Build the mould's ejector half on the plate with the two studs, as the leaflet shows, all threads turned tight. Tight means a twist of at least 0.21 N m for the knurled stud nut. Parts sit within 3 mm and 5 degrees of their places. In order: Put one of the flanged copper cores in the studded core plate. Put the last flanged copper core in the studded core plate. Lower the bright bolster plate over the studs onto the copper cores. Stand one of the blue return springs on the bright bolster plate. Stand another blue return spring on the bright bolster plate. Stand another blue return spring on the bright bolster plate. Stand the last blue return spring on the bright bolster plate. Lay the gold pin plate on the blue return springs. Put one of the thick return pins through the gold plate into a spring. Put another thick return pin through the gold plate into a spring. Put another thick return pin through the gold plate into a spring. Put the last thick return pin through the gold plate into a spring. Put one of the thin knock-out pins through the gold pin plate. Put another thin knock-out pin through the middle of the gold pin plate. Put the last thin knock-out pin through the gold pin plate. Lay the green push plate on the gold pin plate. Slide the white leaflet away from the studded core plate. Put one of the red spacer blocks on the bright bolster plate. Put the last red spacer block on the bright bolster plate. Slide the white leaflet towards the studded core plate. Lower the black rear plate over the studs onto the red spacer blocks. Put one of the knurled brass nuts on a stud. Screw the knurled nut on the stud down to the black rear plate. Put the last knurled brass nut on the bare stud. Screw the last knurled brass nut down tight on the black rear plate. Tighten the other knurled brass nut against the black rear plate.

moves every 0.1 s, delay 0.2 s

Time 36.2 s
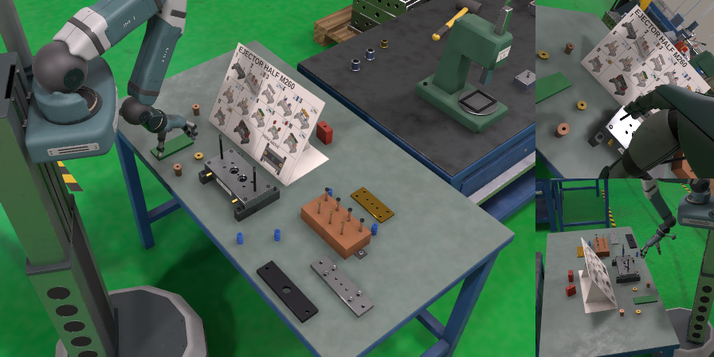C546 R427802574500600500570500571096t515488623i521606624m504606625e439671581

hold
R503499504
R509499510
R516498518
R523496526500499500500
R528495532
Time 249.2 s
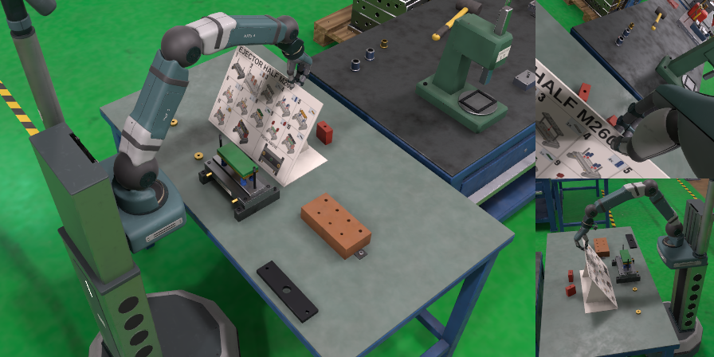C546 R516786626480597485574525563000t515540624i524555625m506554625e445704555

R484498516502501501500
R481498519502501501500
R479498521502500502500
R478500522502501502500
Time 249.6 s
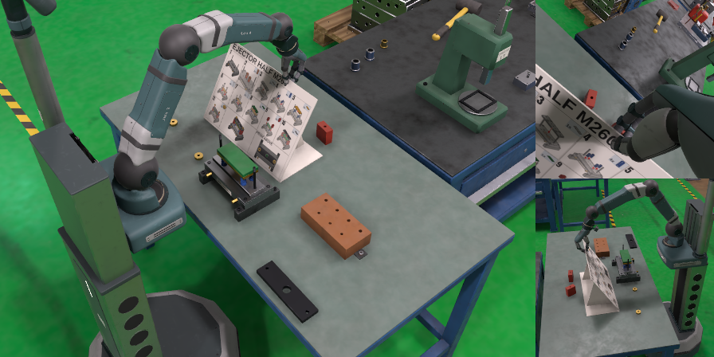C546 R510786631479597488574524563000t515540624i523555625m506554625e443704556

R478500523502501502500
R478499523502501502500
R479499523502501502500
R479499524502501502500
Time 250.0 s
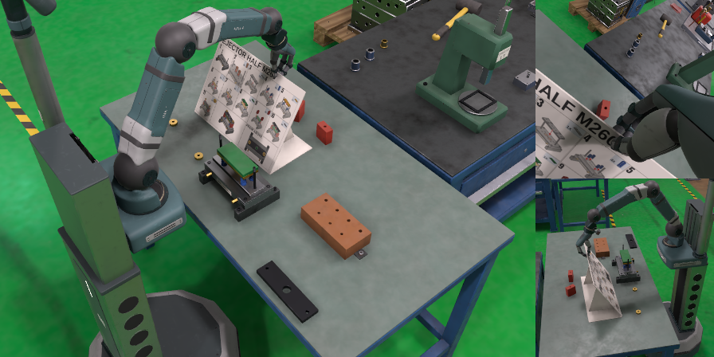C546 R502786640476597490574525563000t515540624i523555625m506554625e441704559

R479499524503501502500
R479499523
R479500523503501502500
R479500523503501502500m500493497
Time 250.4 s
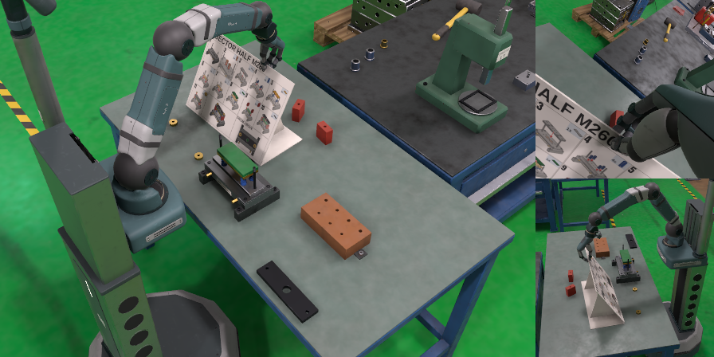C546 R493786650473596494574525563000t515540624i524555625m506554625e439705562

R479500524503501502500
R479499523502501502500
R479499523502501502500
R479499523503501502500
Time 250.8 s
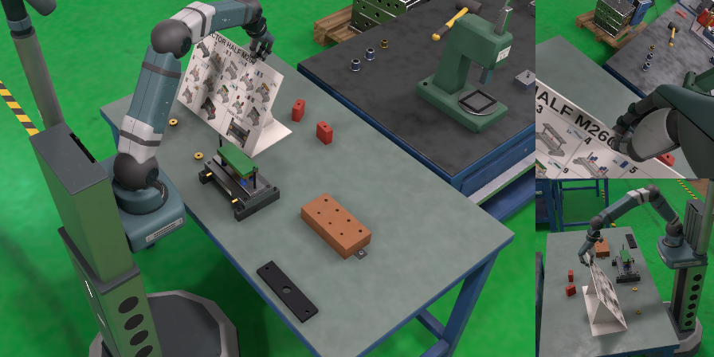C546 R485786660471596497574524563000t515540624i524555625m506554625e437707566

R479499523503501502500
R479500523503500502500
R479500524502500502500
R479500524503501502500
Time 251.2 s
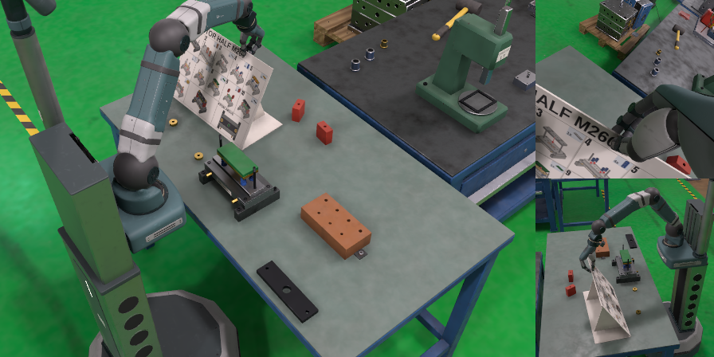C546 R476786669468595500574525562000t515540624i524555625m507554625e435709570

R479500523503501502500
R480500521503501502500
R482501519502501502500
R486501515
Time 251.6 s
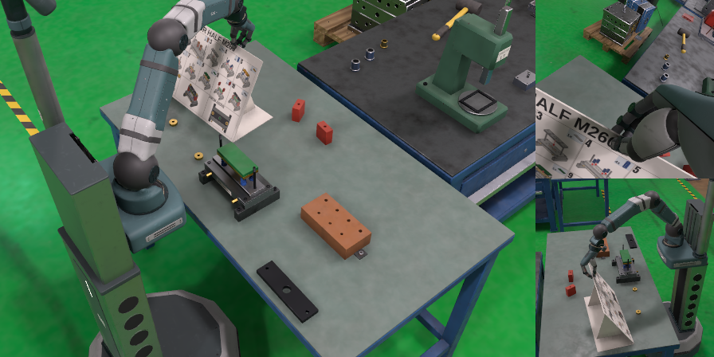C546 R468786679466594504574524563000t515540624i524555625m507554625e433712575

R490500511501500501500
R494500505t502509497m499492496
hold
hold
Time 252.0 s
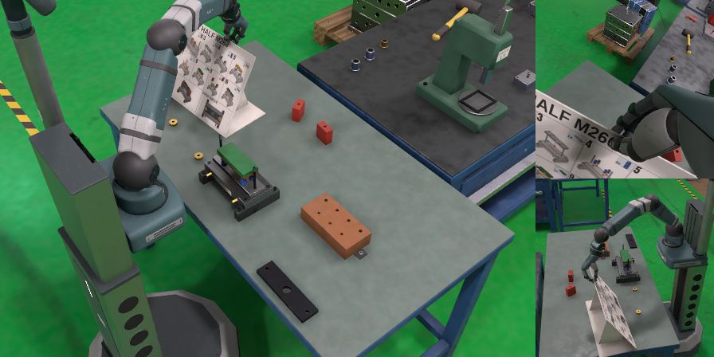C546 R463786684464593505574525563000t515540624i524555625m506554625e432715579

R500499500
R500500500t502507498m500494497
R500500500t501502499i500499500m500498499
Rt500499500i500501500m500501500
Rt500497500i500503500m500503500
Rt500495500i500505500m500505500
Rt500485500i500514500m500515500
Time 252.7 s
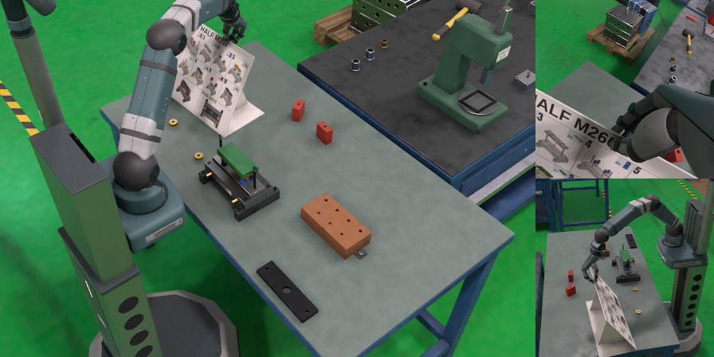C546 R462786685464593505574525563001t515539624i524555625m506554625e431715579

Rt500487500i500511500m500513500
Rt500492500
hold
Rt500499500
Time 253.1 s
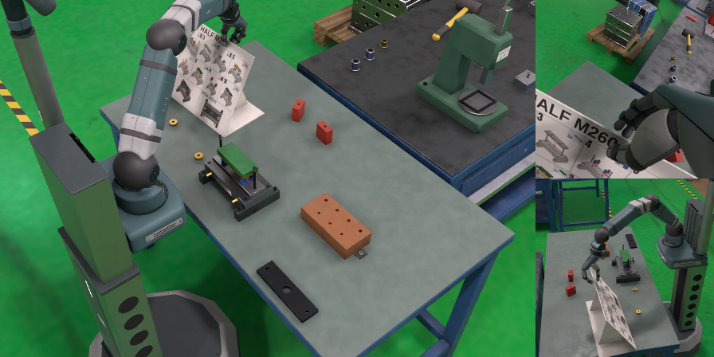C546 R462786685464593506574525563025t515527624i524567625m507567625e431715579

R500498500
R500490500
R500481500
R500476499
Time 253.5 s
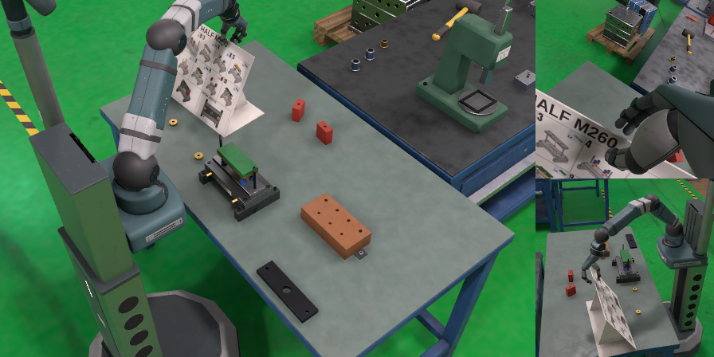C546 R462786685464593506574525563030t515524624i524569625m507570625e431715579

R500477500
R500486500
hold
hold
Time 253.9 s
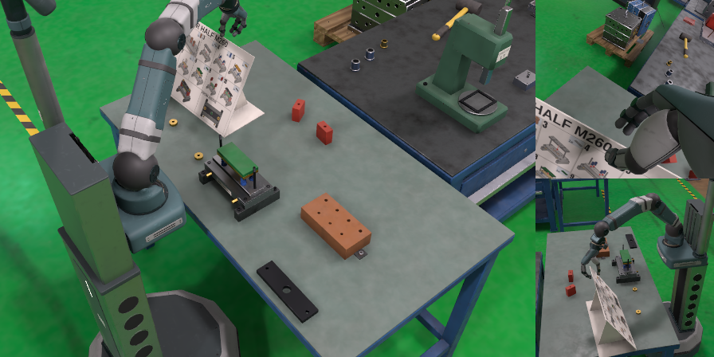C546 R462777685464593506574525563030t515524624i524569625m507570625e431713578

hold
R502491499
R505482499500499499500
R514478497500496497500
R524481496500494494500t500493500i500507500m500506500
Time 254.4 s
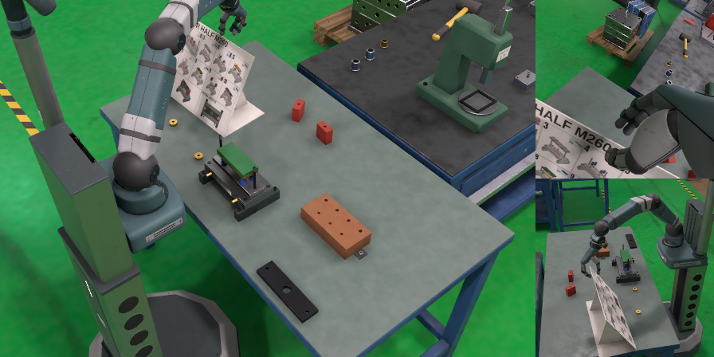C546 R462775685464593505574525563030t515524624i524569625m507570625e431713578

R532490494501492493500t500481500i500519500m500518500
R535499492500491491500t500480500i500520500m500519500
R539506489500490490500
R543510488499489489500t500494500i500505500
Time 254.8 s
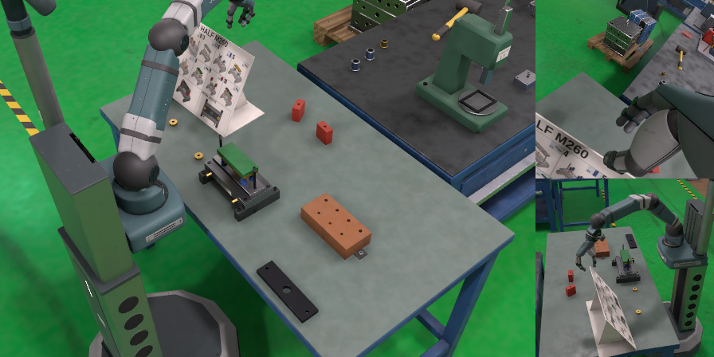C546 R471768683471596503570519568045t515517624i524577625m507577626e434714577

R544513486499489489500m500502500
R543516485499490489500
R542520484499490488500
R540523483498490489500
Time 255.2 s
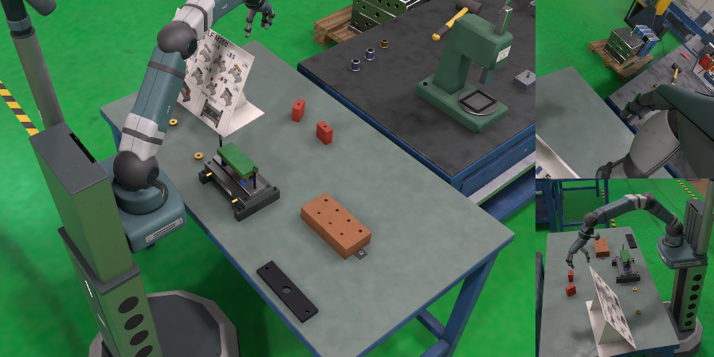C546 R488772678485599499561510578072t515503624i524590625m507590625e439715576

R538528483497491489500
R535532484498492490500
R531537484498493491500
R527541485498494492500
